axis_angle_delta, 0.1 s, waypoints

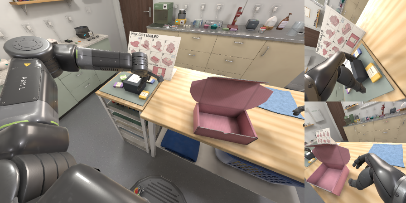R 521 -380 1011, -13 78 -61, 99 17 0, 42, tips 15 18 124, 24 75 126, 6 75 125, -10 40 66, -21 39 60. L 539 299 963, 1 36 -93, -100 2 0, 96, tips 15 9 124, 24 -103 125, 6 -102 126, -10 -40 66, -22 -39 60. Base. Head 24 44. Camera 98 32 1355, 61 29 -73, 41 -91 -3

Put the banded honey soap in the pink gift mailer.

right position: 0.0 0.0 0.0; rotation: -0.95 -0.24 -0.20 0.7; gripper: 4.3; thumb: -0.1 0.0 0.0; index: 0.0 0.0 0.0; middle: 0.0 0.1 0.0; ring: 0.0 0.0 0.0; little: -0.1 0.1 0.0
left position: -0.1 -0.2 -8.3; rotation: -0.87 0.05 0.49 5.1; gripper: 8.9; thumb: 0.0 -0.5 0.0; index: 0.0 0.4 0.0; middle: 0.0 0.4 0.0; ring: 0.0 0.0 0.1; little: 0.0 0.0 0.0
base: 0.0 0.0 0.0
head: -0.2 -0.1
